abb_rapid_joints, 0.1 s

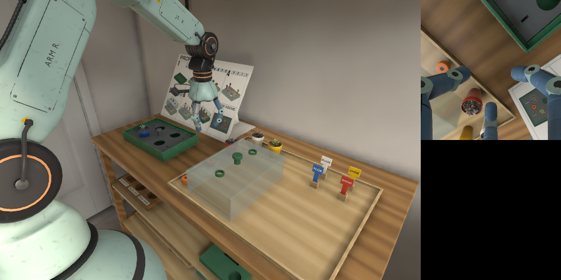R joints 79 32 93 13 55 -17, 86 -522 115, 1 1 -100, 34 -94 -1, 58, tips 0 -37 146, 32 19 147, -32 19 147. Torso joints 208. Base. Camera -474 -19 474, 63 -60 -49, -70 -72 -3
MoveAbsJ [79.3,31.6,93.0,12.9,54.9,-16.8], vmax, fine, tool0;
g_MoveTo 57.8;
Set_thumb [0.0,-36.7,146.4];
Set_index [32.0,18.6,146.7];
Set_middle [-32.0,18.7,146.6];
Set_torso [207.6];
Set_base [0.0,0.0,0.0];

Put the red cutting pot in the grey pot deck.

MoveAbsJ [84.1,34.0,90.5,12.5,55.2,-17.3], vmax, fine, tool0;
g_MoveTo 57.9;
Set_thumb [0.0,-36.8,146.4];
Set_index [32.0,18.8,146.6];
Set_middle [-32.0,18.8,146.6];
Set_base [-0.1,-0.1,0.0];
